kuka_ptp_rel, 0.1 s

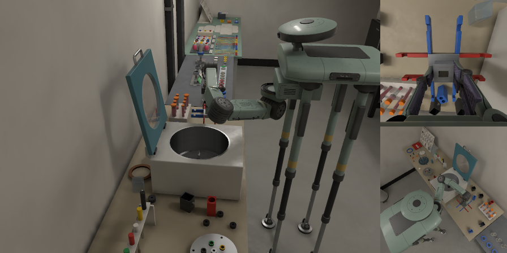R joints -48 102 69 128 67 98 92, 554 -112 185, 0 0 -100, -7 100 0, 40. Torso joints 599. Base. Camera 452 1494 1036, 11 -85 -52, -99 -13 0

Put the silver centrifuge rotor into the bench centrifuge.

PTP_REL {A1 -3.30, A2 1.98, A3 -1.66, A4 -1.20, A5 -2.52, A6 0.18, A7 3.63}
GRIP(26.7)
